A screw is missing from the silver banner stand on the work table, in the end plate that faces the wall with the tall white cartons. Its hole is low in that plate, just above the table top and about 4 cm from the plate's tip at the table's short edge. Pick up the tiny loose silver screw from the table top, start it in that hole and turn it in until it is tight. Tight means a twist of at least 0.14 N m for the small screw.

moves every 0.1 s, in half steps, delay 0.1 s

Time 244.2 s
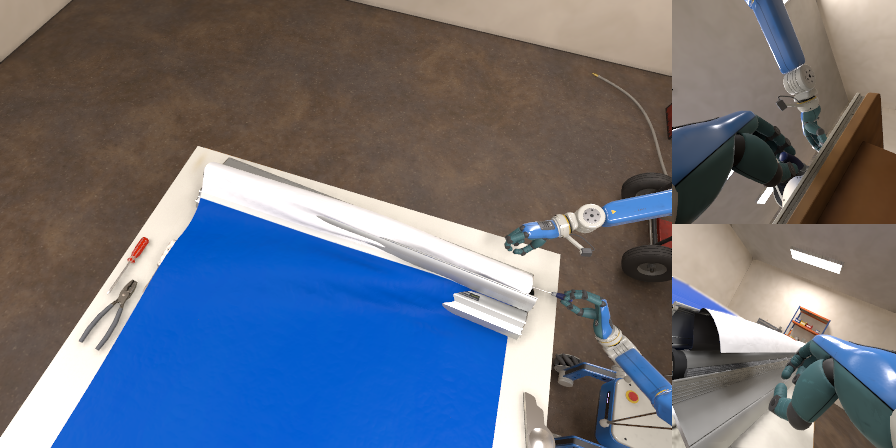C559 R633772400446581475416446507002t518534606i518560608m507543574e758723413 L673784370407504538491594467007t515464624i524441625m506443625e713750281

Lm500501499
hold
L499498498489500504500e490486501
L497498499468502513500t502491497
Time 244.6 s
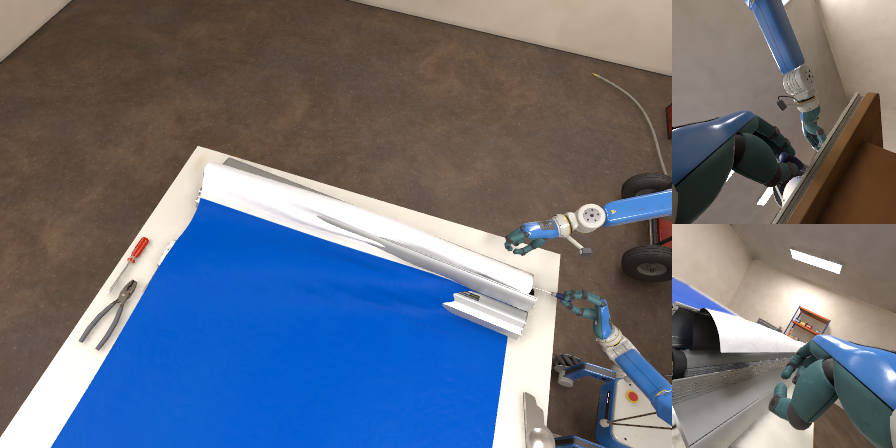C559 R633772400446581475416446507002t518534606i518560608m507543574e758723413 L673784370408504538491594467007t515464624i523441625m506444625e713750281

L498498501441506524500t502490497m500502499
L497498499417508535500e444418471
L497498497400510542500t502490497i499509497
L497498497395510544500t502489497e444378485
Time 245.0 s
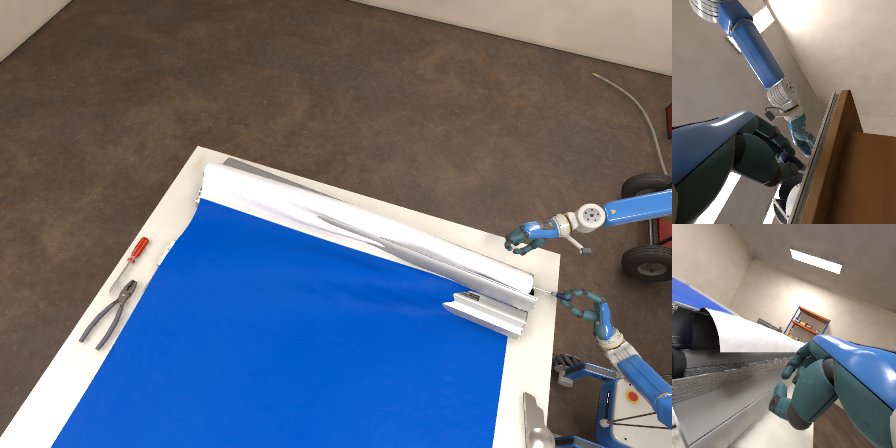C559 R633772400446580475416446507002t518534606i518560608m507543574e758723413 L673784370408504539477576439007t515464624i523441625m506444625e706740277

L497498497404508541500
L497496499424508532500
L499500498450504519500
L500498500475502508500
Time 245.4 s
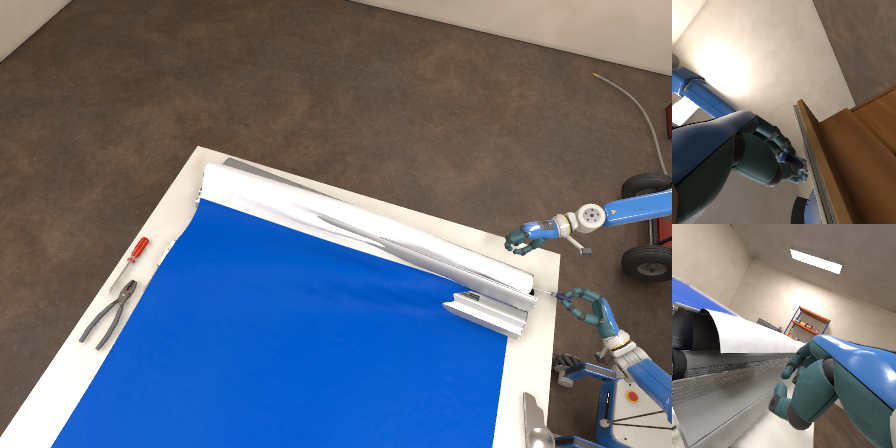C559 R633772400446581475416446507002t518534606i518560608m507543574e758723413 L673784370409504542460519411006t515464624i524441625m506444625e698720275

Lt502491497i498508497
hold
L499500498m500501500
L499500498496500501500
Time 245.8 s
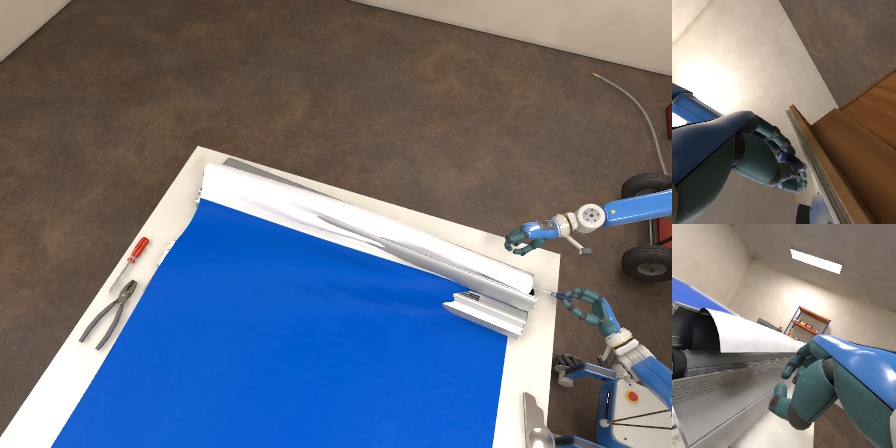C559 R633772400446581475416446507002t518534606i518560608m507543574e758723413 L673784370410505542458508410007t515464624i524441625m506444625e697717275

L499500498481502506500t502490497e496474514
L497498499465502514500m500502499
L498496501446504523500e493444511
L498498501436506528500
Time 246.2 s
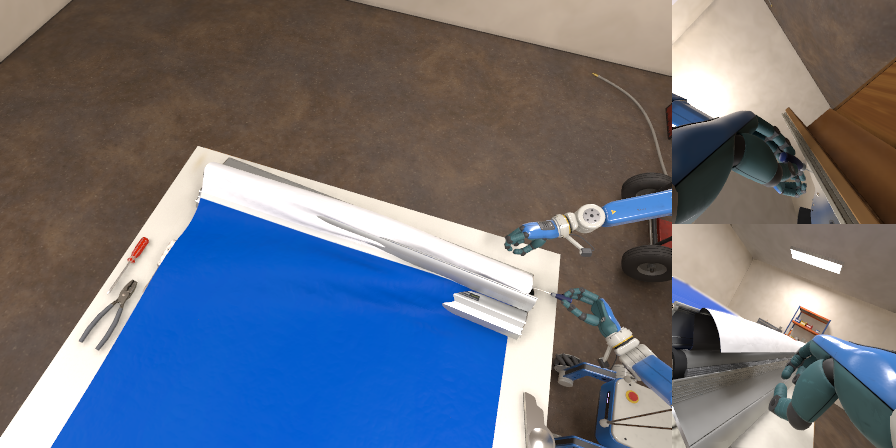C559 R633772400446581475416446507002t518534606i518560608m507543574e758723413 L673784369410506543457496410007t515464624i524441625m506444625e696712277

L500498500428506531500
L501498502426506530500
L501498502438506523500e535400609
L498498501465502514500e534428588
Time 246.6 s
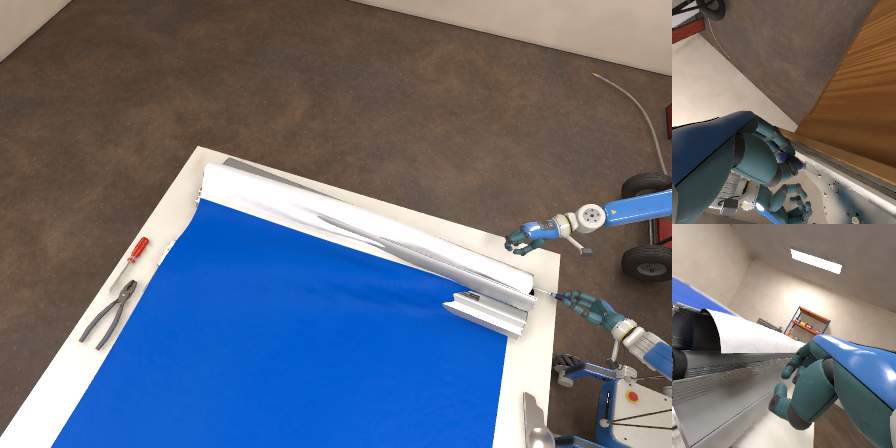C559 R633772400446581475416446506002t518534606i518560608m507543574e758723413 L673784369410507544459450424007t515464624i524441625m506444625e697698285

hold
hold
hold
hold
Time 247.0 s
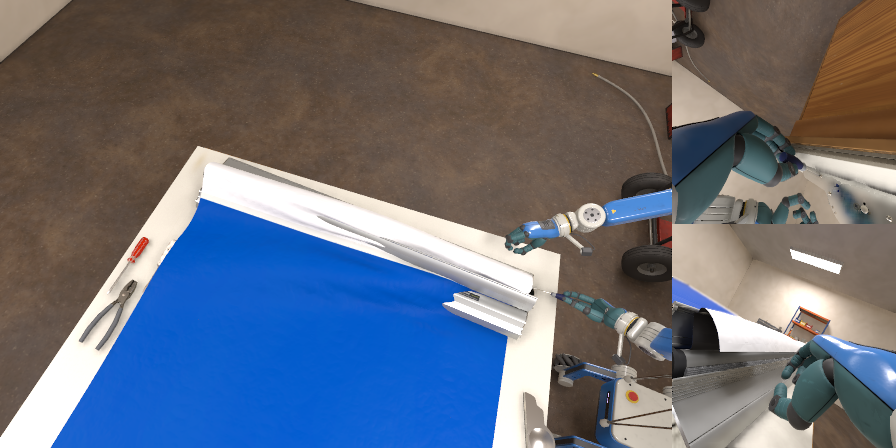C559 R634772400446580475416446507002t518534606i518560608m507543574e758723413 L673784370410508544462436433007t515464624i524441625m506444625e701689296

hold
L500498500521498488500
L501500502545496478500e468572424
L497502497575492466500
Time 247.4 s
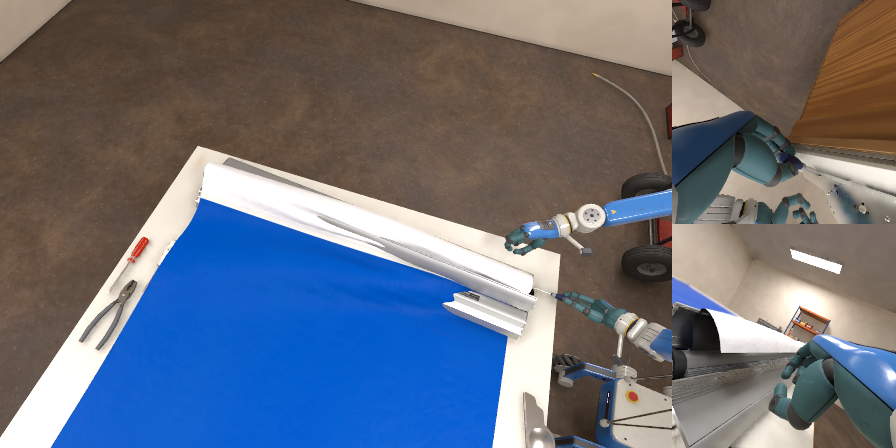C559 R633772400446580475416446507002t518534606i518560608m507543574e758723413 L673784370410508544461439431007t515464624i524441625m506444625e700690295

L496500493594490460500
L496500493605490456500t503489497i498509497
L497498497611490454500e521646449
L499500498613490453500
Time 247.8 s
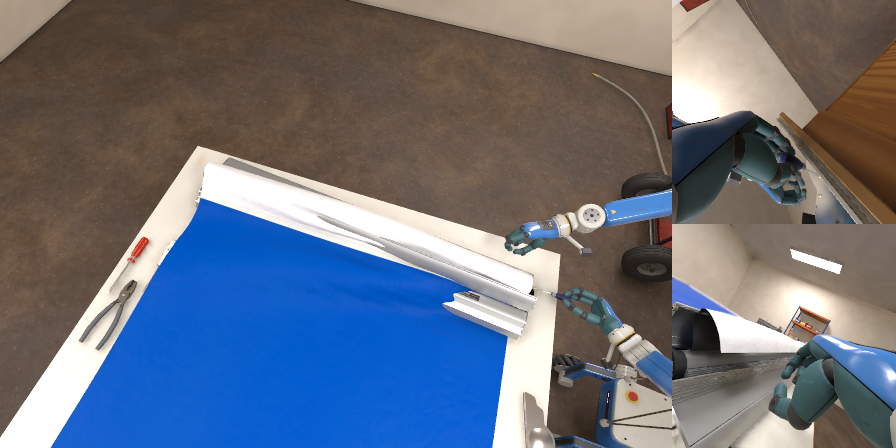C559 R633772400446581475416446507002t518534606i518560608m507543574e758723413 L673784370410506542457495410007t514464624i523441625m506444625e696713276

L500500500613490453500e550634504
L500500500607490455500
L501500502600490458500e565606535
L500500500585492465500t503490497m500501500
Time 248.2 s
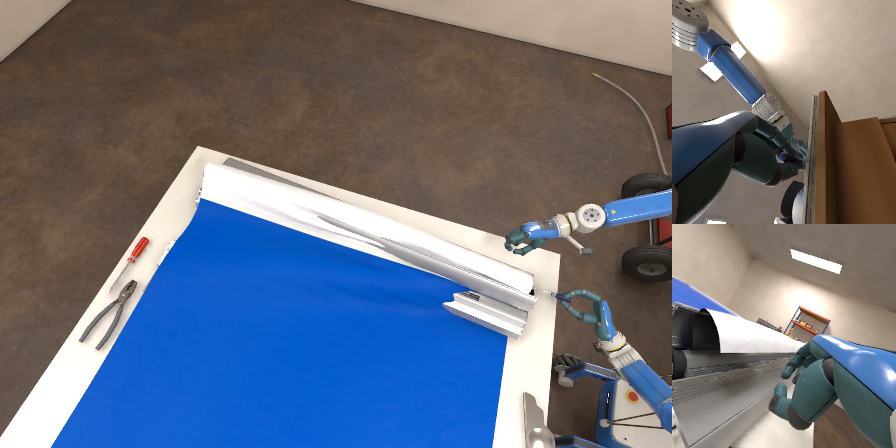C559 R633772400446581475416446507002t518534606i518560608m507543574e758723413 L673784369408504540473567431007t514464624i523441625m506444625e704738274

L500500500565494474500
L499500498539496485500
Lt503491497i499508497
hold
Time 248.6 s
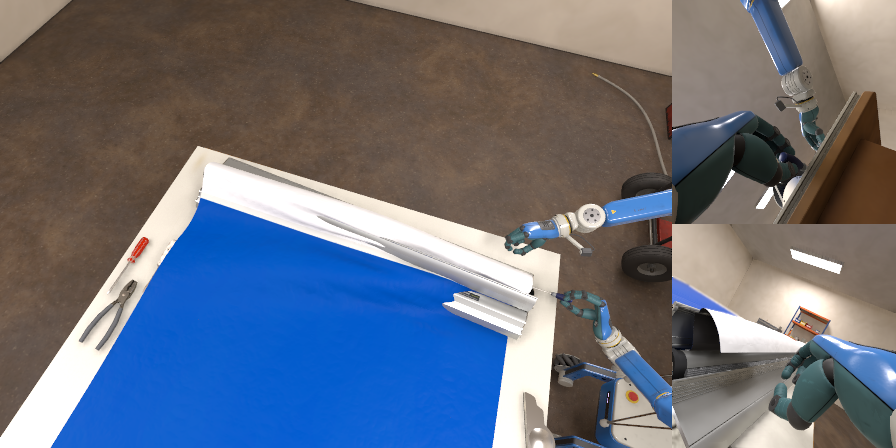C559 R633772400446581475416446507002t518534606i518560608m507543574e758723413 L673784369408504538490594467007t514464624i523441625m506443625e714751280

L497498499
hold
Lt504490497m500502499
L500498500501500497500t504489497i499509497e515524482
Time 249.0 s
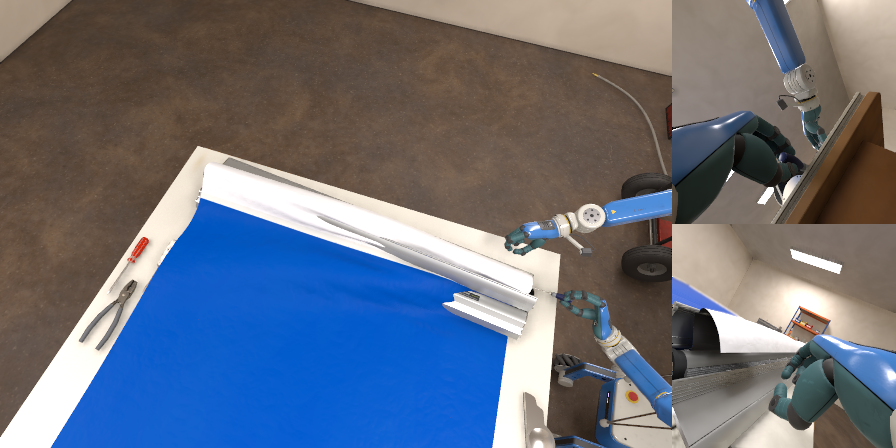C559 R633772400446581475416446507002t518534606i518560608m507543574e758723413 L673784369407504538491594468007t514464624i524441625m506443625e714751280

Le530542469
Li498509497e541554461
Le544552468
Le548552473
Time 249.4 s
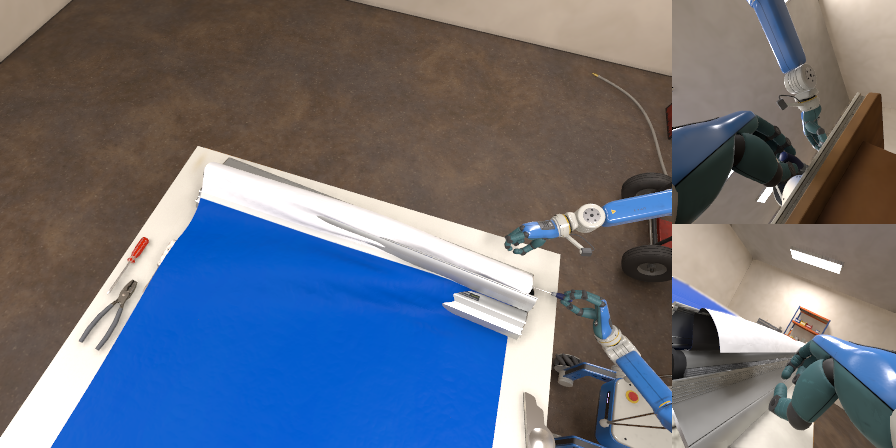C559 R633772400446581475416446507002t518534606i518560608m507543574e758723413 L673784369407504538492595468007t515464624i524441625m506444625e718757275

Le552548480
Le554546486
Lt503490497i499508497e556542491
Le558540497
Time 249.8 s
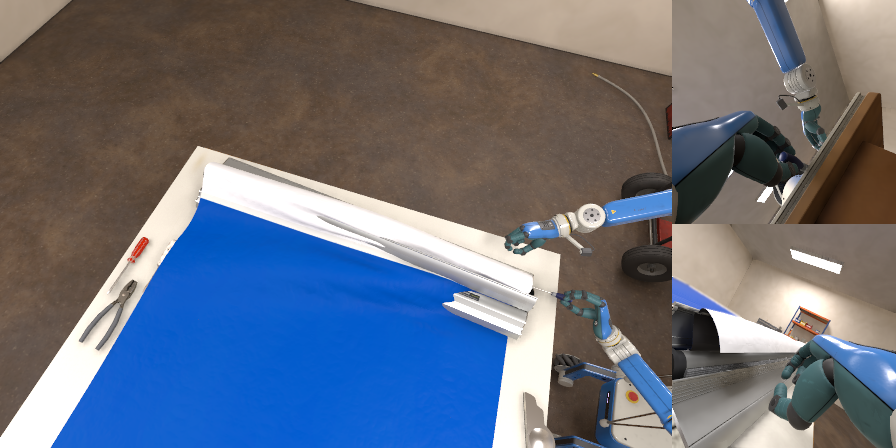C559 R633772400446581475416446507002t518534606i518560608m507543574e758723413 L673784369407504538492595468007t515464624i524441625m506444625e728766270

Le560536503
Le560534507
L497498499498500501500e556530510
L497498499484502508500e534518495
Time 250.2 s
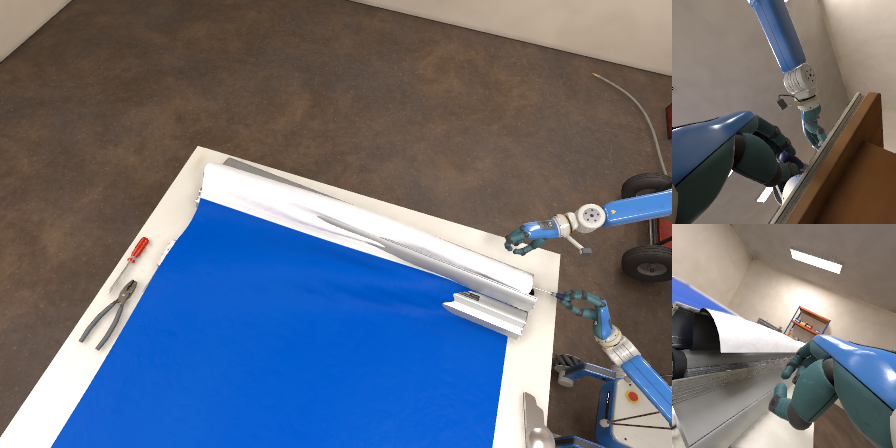C559 R633772400446581475416446507002t518534606i518560608m507543574e758723413 L673784369407505538492594468007t515464624i524441625m506444625e739774270

L497498499462504517500
L497496499432506530500
L497496499408508540500
L497496497397510546500
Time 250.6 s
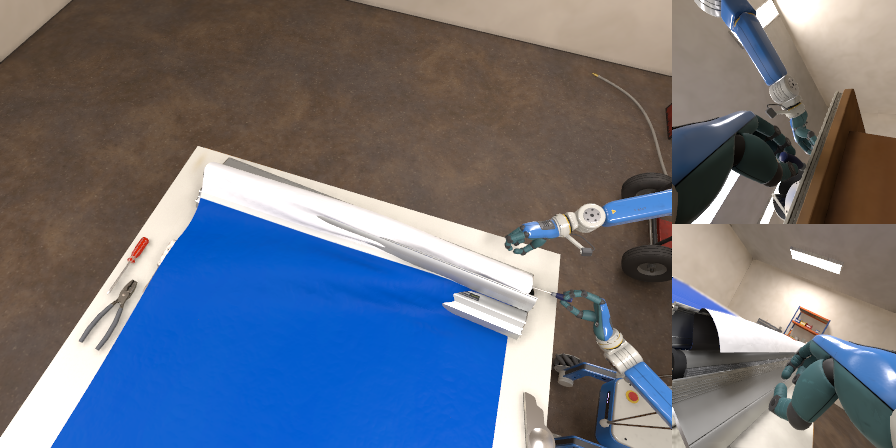C559 R633772400446580475416446507002t518534606i518560608m507543574e758723413 L673785369408504538480579442007t515464624i524441625m506444625e743776265

L497496499395512546500
L498496501402512542500
L501494504414510538500
L501494504419510536500
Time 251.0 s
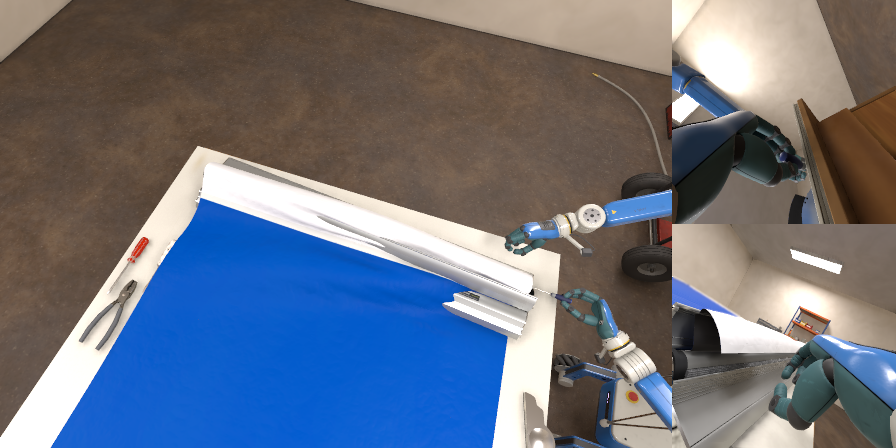C559 R633772400446581475416446506002t518534606i518560608m507543574e758723413 L672785369409505542460519410007t515464624i524441625m506444625e744776255

L501496504422508533500
L499496503421508533500e497500535
L498496501422506533500
L498494501423508535500
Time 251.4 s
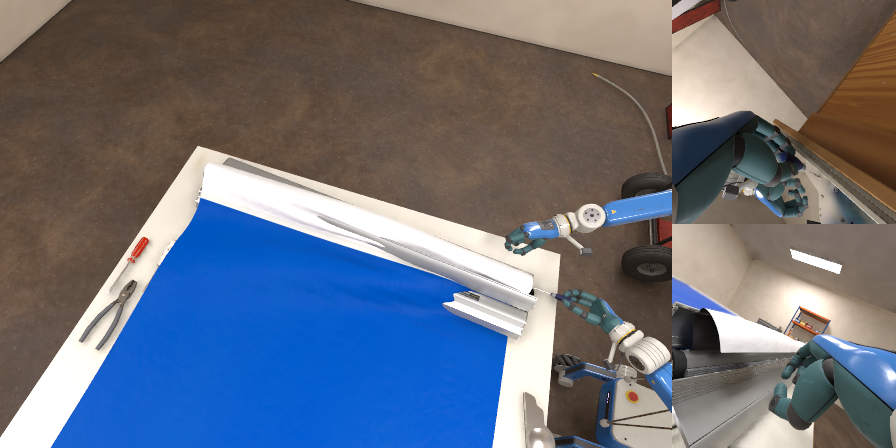C559 R633772400446580475416446507002t518534606i518560608m507543574e758723413 L673785370410507544457464417007t515464624i524441625m506444625e751779261

L499496503422508533500
L499496503428506531500
L501494502436506528500
L501494504446506523500
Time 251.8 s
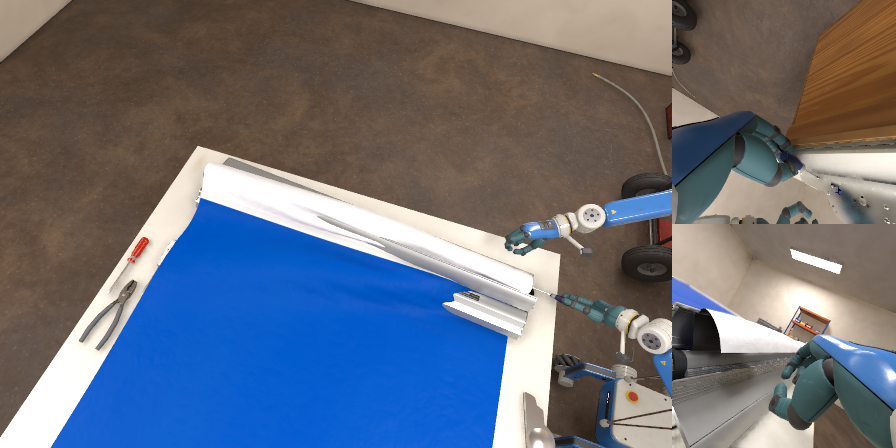C559 R633772400446581475416446507002t518534606i518560608m507543574e758723413 L672785369410510543467422448006t515464624i524441625m506444625e742776265

L501494504454506520500
L501496504470504512500
L499496503486502507500
hold
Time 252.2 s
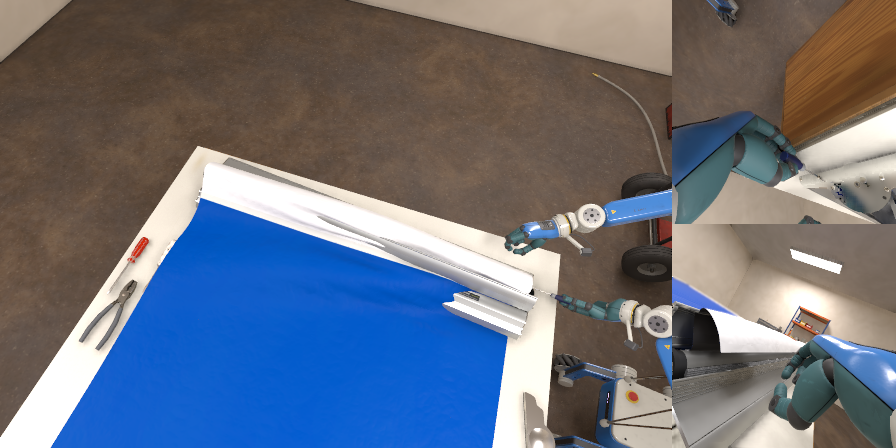C559 R633772400446581475416446507002t518534606i518560608m507543574e758723413 L672784369410511542475408471006t515464624i524441625m506444625e736772269

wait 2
L499498504
L500498506t504487496i497510497
Lt505480492i497514495m500505498
L500498506t505479492m500506498
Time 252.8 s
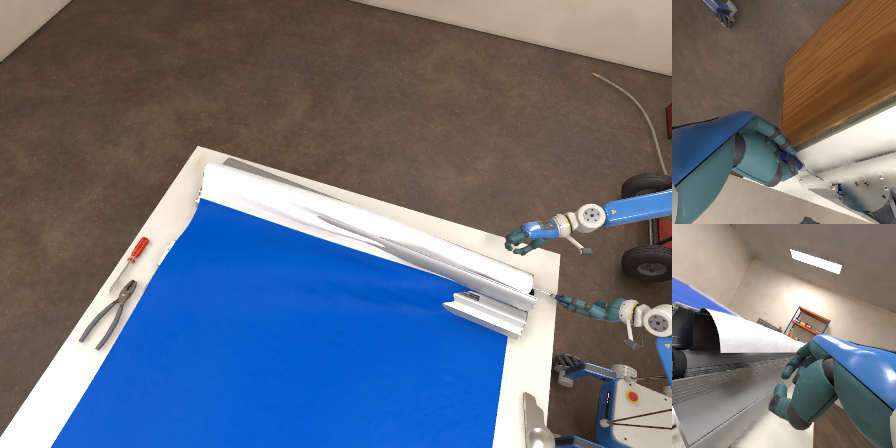C559 R633772400446581475416446507002t518534606i518560608m507543574e758723413 L672784369410511542475407472006t515464624i524441625m506444625e735772270

L498498507i497516494
hold
hold
hold
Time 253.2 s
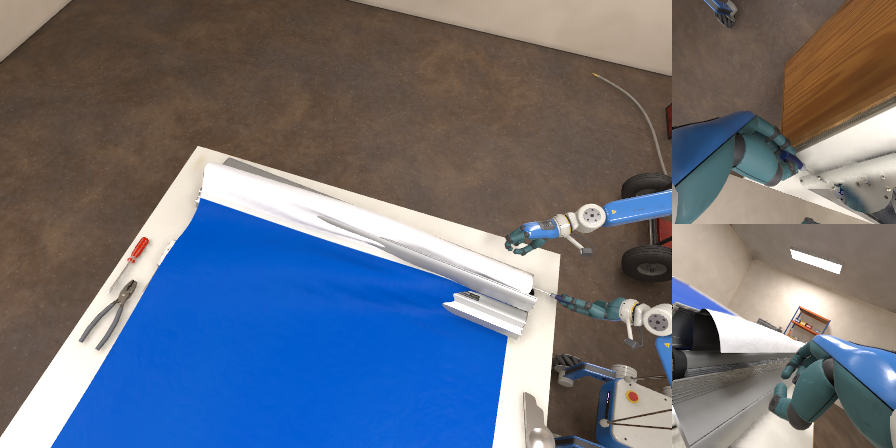C559 R634772400446580475416446507002t518534606i518560608m507543574e758723413 L672784370410511542475407472005t516463624i524441625m507445625e735772270

L498496505484504508500
L498496505465504516500e478482529
L498496505454506520500
L498496505454506520500
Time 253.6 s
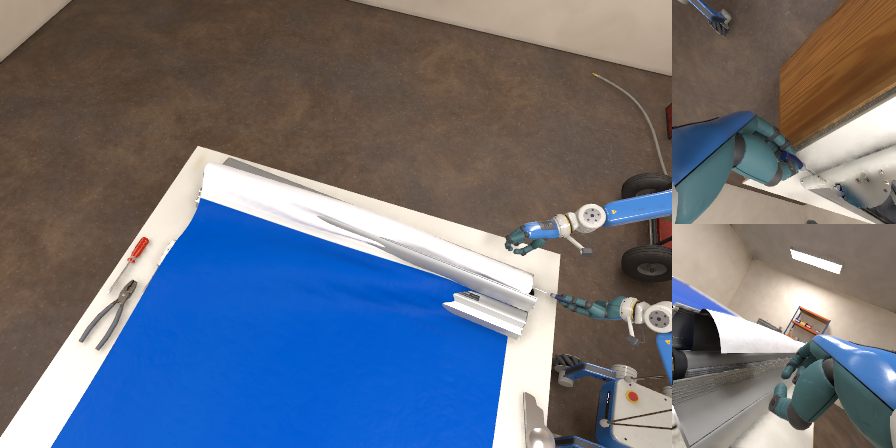C559 R634772400446581475416446507002t518534606i518560608m507543574e758723413 L672784370410511542479404481005t516463624i524441625m507445625e734770272

L498496505468504513500
L498498505486502507500
L497498503
hold
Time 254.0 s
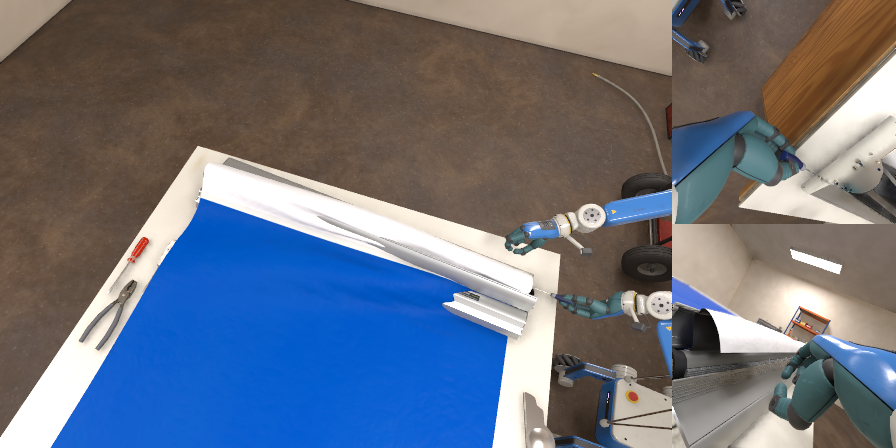C559 R633772400446580475416446507002t518534606i518560608m507543574e758723413 L673784370410512541488401503005t517463624i523440625m507445625e730767276

Lt502480492m499504498
L497498503491502503500e486488507
L498498505476504510500e465470516
L498498505463506517500
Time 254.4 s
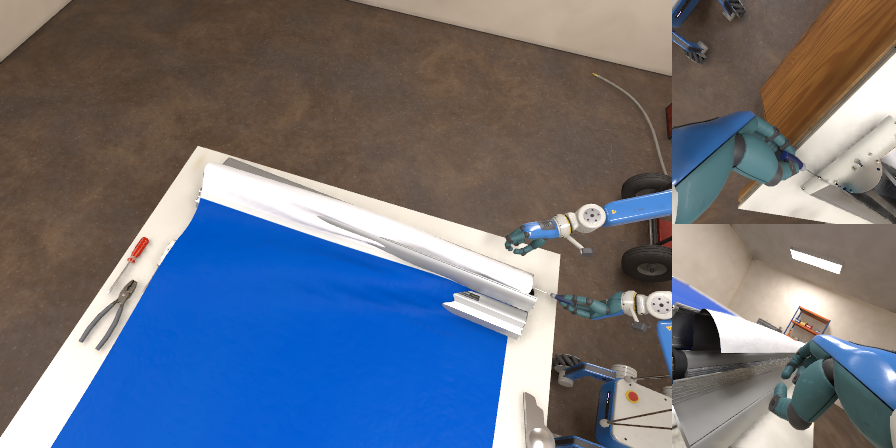C559 R634772400446580475416446507002t518534606i518560608m507543574e758723413 L672784370410513541488401505005t517463624i523440625m506446625e730767277

L497498503458506519500
L497498503465504514500
L497498503480504509500t500480492m500502499
hold
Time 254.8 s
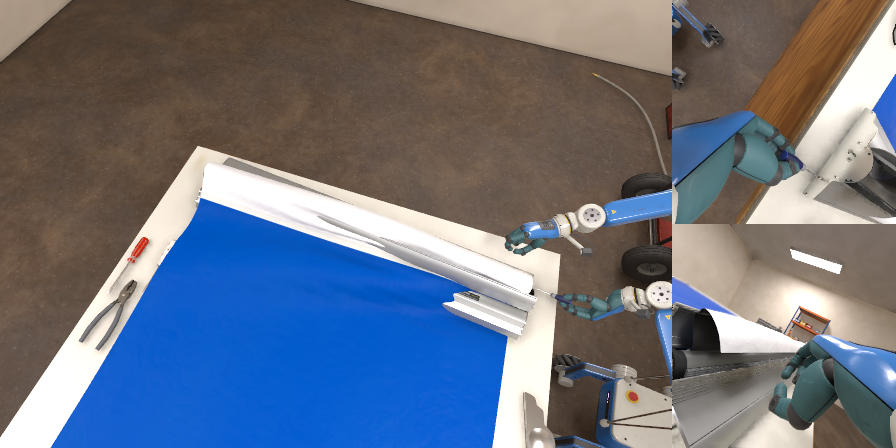C559 R633772400446581475416446507002t518534606i518560608m507543574e758723413 L673784370409513540499404528005t518463624i523440626m506447624e724762281

hold
hold
L497498503485502505500
L497498503472504512500t498480492i498517493
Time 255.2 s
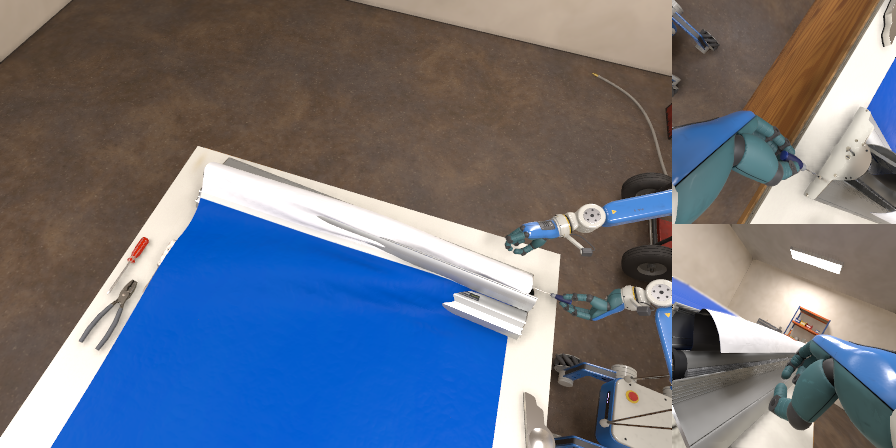C559 R633772400446580475416446507002t518534606i518560608m507543574e758723413 L673784370409513540500405531005t518463624i523440626m506446624e724761282

L497498503465504516500
L497498503465504516500
L497498503476504510500
Lt497482493
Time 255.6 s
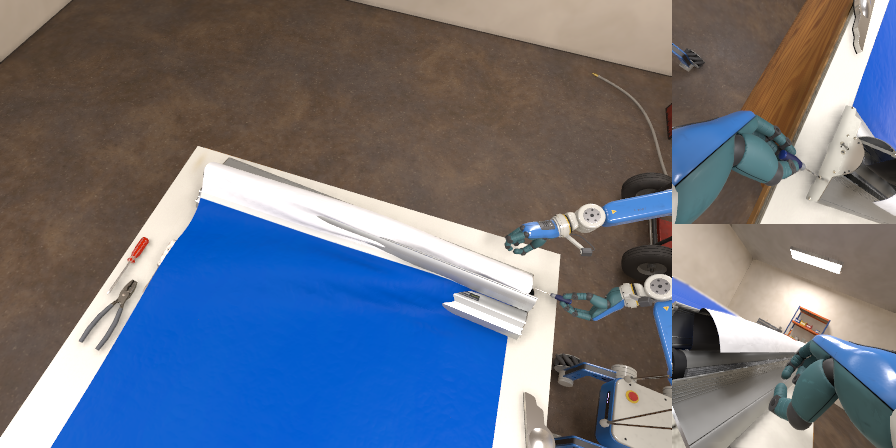C559 R633772400446580475416446507002t518534606i518560608m507543574e758723413 L672784370409513539508413549003t518461624i525440625m506446624e723758286

hold
hold
L496498501516500492500t495485494i496514494m501501500
L496498501533498486500t495487495i496513495m501500500
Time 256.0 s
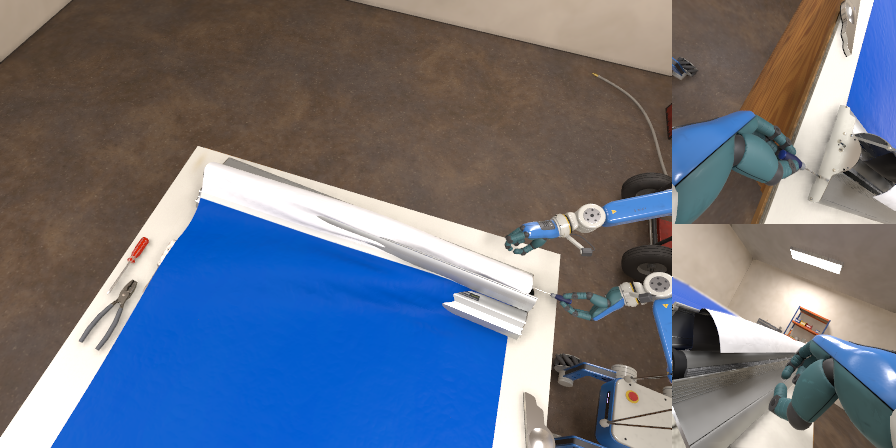C559 R633772400446580475416446507002t518534606i518560608m507543574e758723413 L672784370409513539510415552003t518461623i525440625m506446624e722758287

L497498499546496480500t494488495i497513495
L497498499546496480500t494489496
L497498499535498486500i497513495
L499498498521498493500t495490497
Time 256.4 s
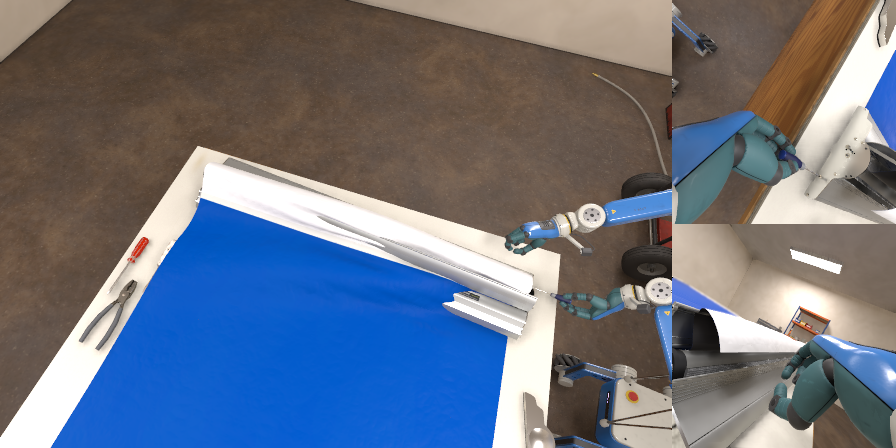C559 R633772400446580475416446507002t518534606i518560608m507543574e758723413 L672784370409513540499405530004t517461623i525440625m506444625e724761282

L502498499509500497500t501486495i497509497m500506497
L506498500t502486495
L509498497
L513496495
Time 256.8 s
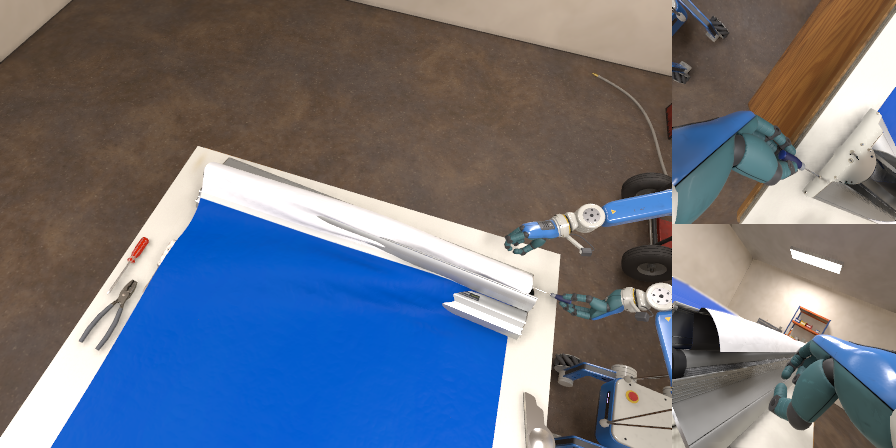C559 R633772400446581475416446507002t518534606i518560608m507543574e758723413 L673784370410513541495402521004t516461624i525440625m506444625e725762279

L511496494
Lt499487495
hold
hold
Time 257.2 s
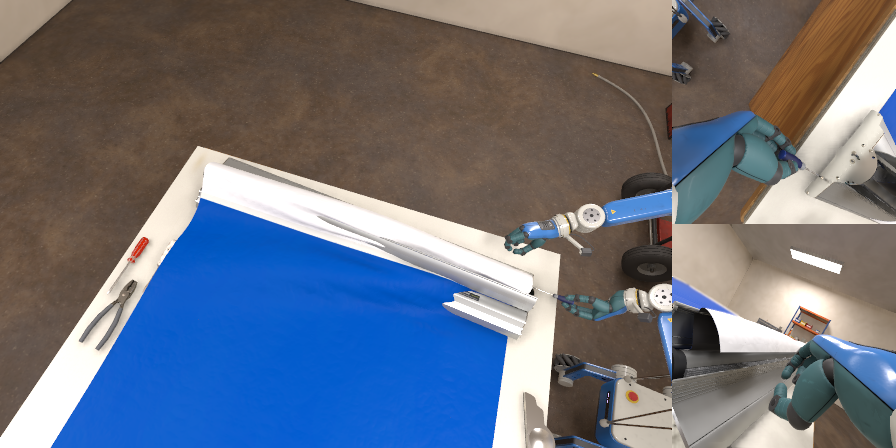C559 R633772400446581475416446507002t518534606i518560608m507543574e758723413 L674784369410513541496402521004t516461624i525439626m506445624e725763278

R503484501 L507492496
R506470506 L514484493t499488495
R513448514 L525474485498500501500m500505498
R524434519 L530464481494500502500
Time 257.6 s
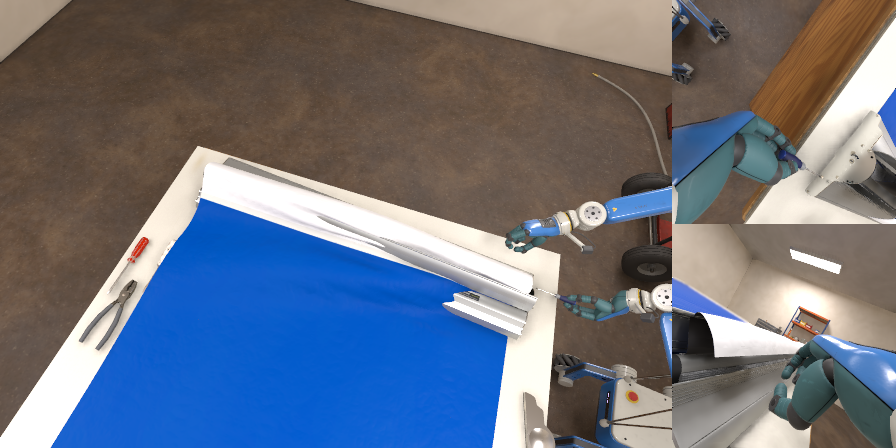C559 R634769401446581475416446507002t518534606i518560608m507543574e759721414 L676783369410513541495402521004t516461624i525439626m506445624e725763278

R541422526 L526456476486502503500
R559422531 L517450475476502504500
R580430536 L502448474468504507500e477476512
R594440535 L492448475463504508500e472470516
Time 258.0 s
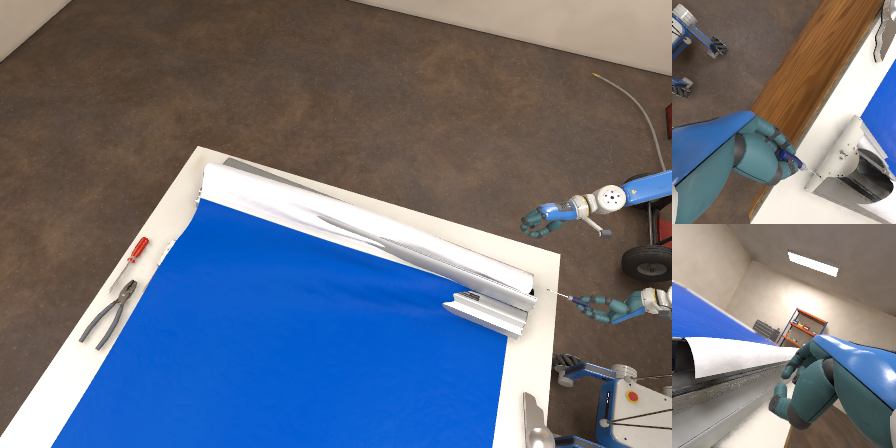C559 R642756406446580476416446507002t518534606i518560608m507543574e765708425 L680775364410516540497405532004t516461623i525440626m506445625e723761277

R603448537 L483450474458504508500t498488496e468464517
R605450536 L480448473456504509500
R608452537 L480448473456504509500
R603454535 L484450478459506510500e458444512
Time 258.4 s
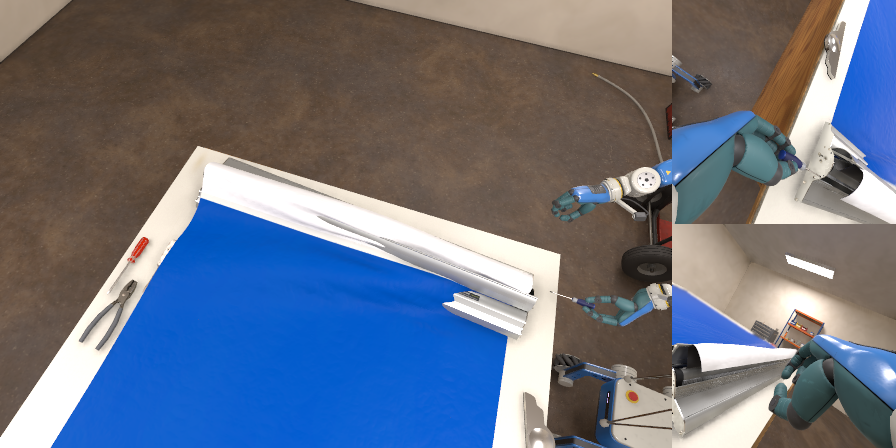C559 R661746414446580476416446507002t518534606i518560608m507543574e782696437 L676766360410522538504418556004t516461624i525440626m506445625e717755280

R587458527 L488458483465506508500e423382509
R573466522 L487466481470504506500e414348508
R561470517 L483468476474500505500e430352511
R567470522 L485470475472500503500e457376517
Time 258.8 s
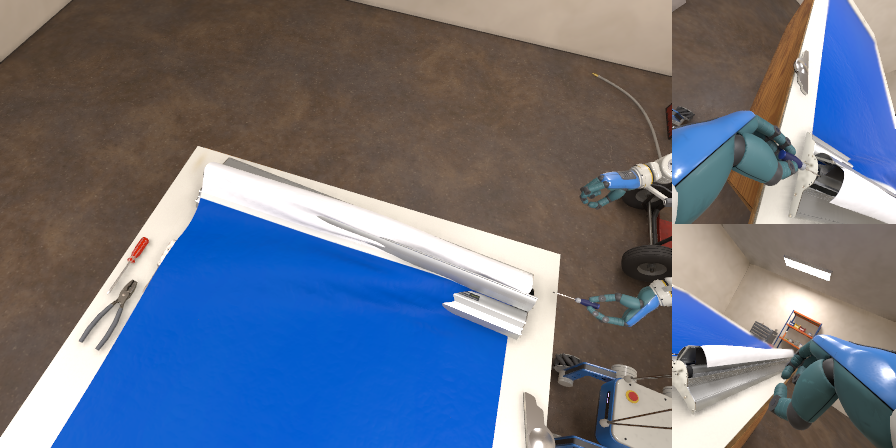C559 R677739420446580475416446507002t518534606i518560608m507543574e800689443 L674759356410526536510433573004t516461624i525440626m506445625e705736282

R583460527 L485460475466502505500t497488495e470378523
R595456531 L483452474460504507500e480378522
R592458528 L483448474458504508500e490382527
R574466524 L482450472456504509500e498394524
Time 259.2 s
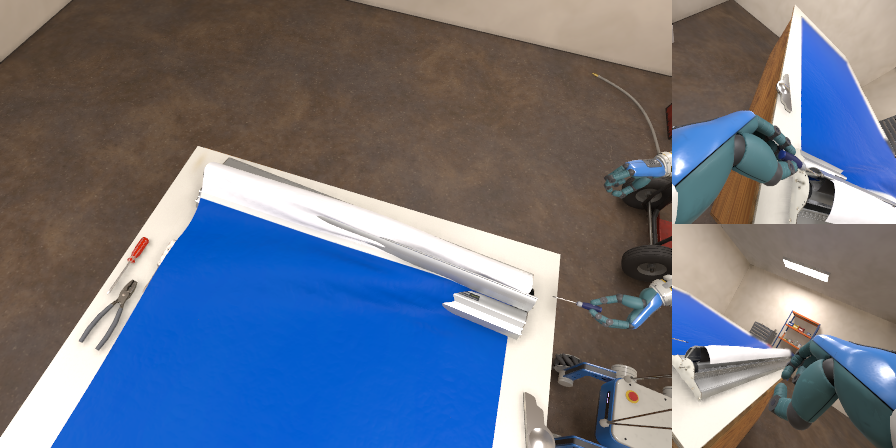C559 R693732426446580475416446507002t518534606i518560608m507543574e816684445 L670752352410530531514452587004t515461623i525440626m506445625e698712285

R552476516 L480450471456504509500e505400521
R529482509 L480450471456504507500e509414520
R513492500 L480452473456504507500e513420521
L481452475458504508500e515428520
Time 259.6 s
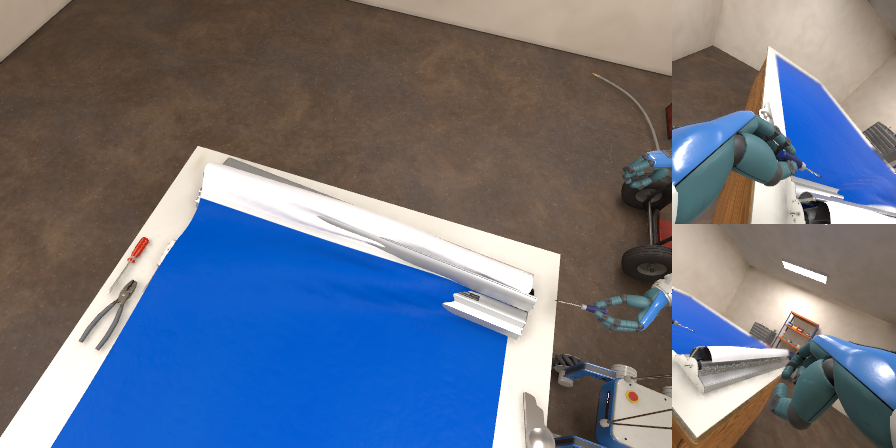C559 R702729429446580475416446507002t518534606i518560608m507543574e827682444 L667743347409533524519480596004t515461623i525440626m506445625e698693289

L483458476463504508500e517440518
L489464480470504506500e515452514
L493476486478502503500e513466513
L497484491488502502500e510478509
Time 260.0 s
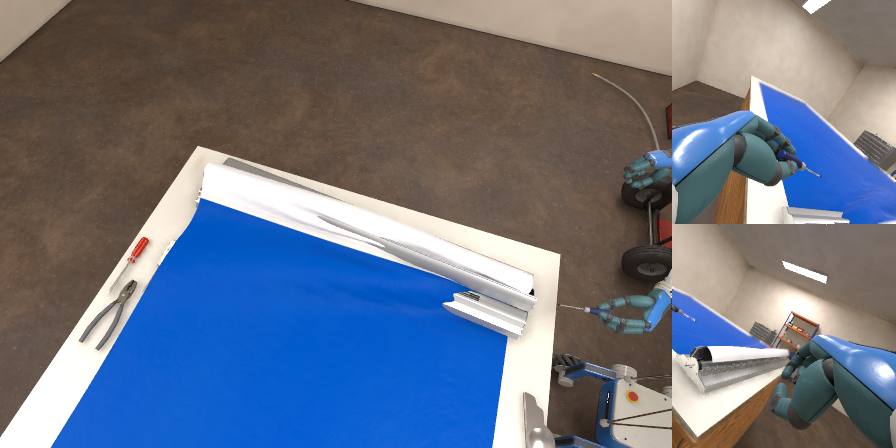C559 R702729429446581475416446507002t518534606i518560608m507543574e828681444 L664736343408534519522504598004t515461623i525440626m506445625e701680292

L498492494494500502500
hold
hold
R501496497
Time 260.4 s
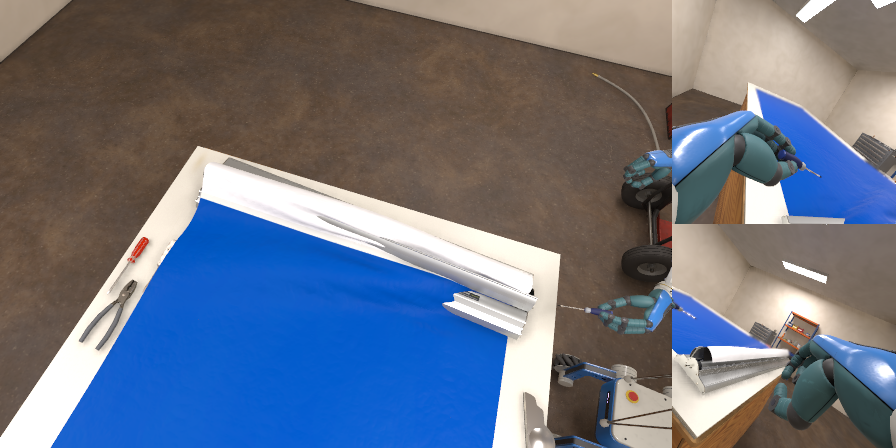C559 R702729429446581475416446507002t518534606i518560608m507543574e828681444 L663735342408534518522508597004t515461623i525440626m506445625e702677293

hold
Lt496488496m500504498
L502498495
hold
hold
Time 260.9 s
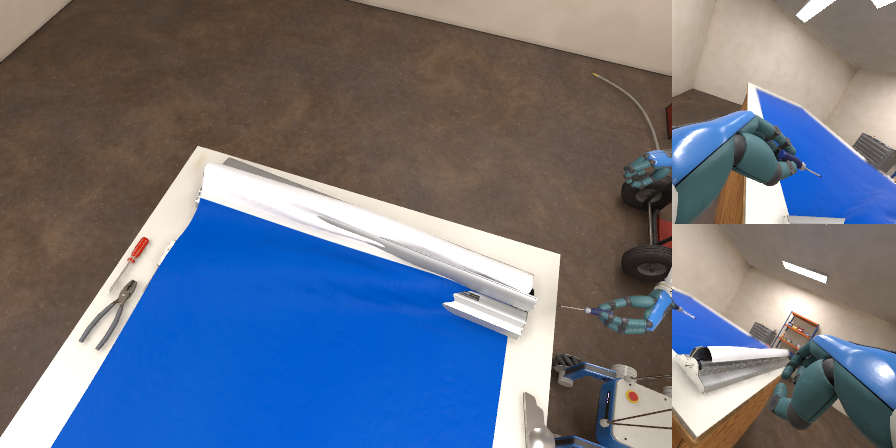C559 R702729429446581475416446507002t518534606i518560608m507543574e828681444 L663735342408534518522508597004t514461624i525440625m506444625e702677293

hold
B501498502
B504490507
Lt503487495i498509497m500506497 B508478515
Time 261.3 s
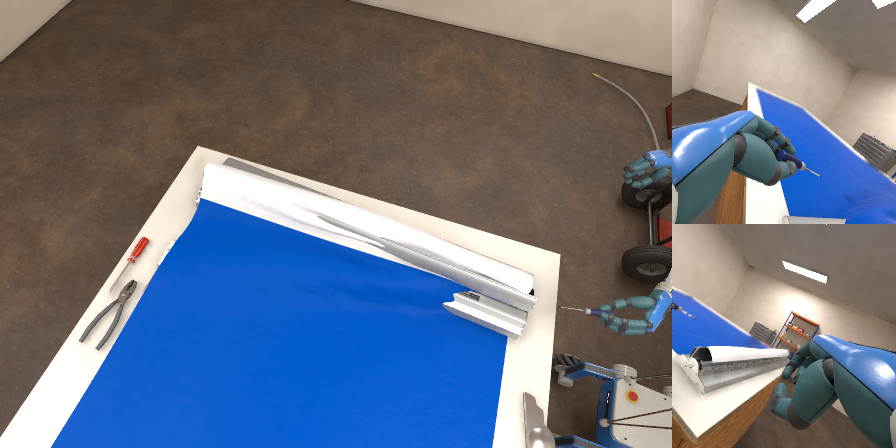C559 R702728429446581475416446506002t518534606i518560608m507543574e828681444 L663735342407534518522508597004t514461624i525440625m505444625e702677293

B512464523
B517453531
B520445537
B523439540
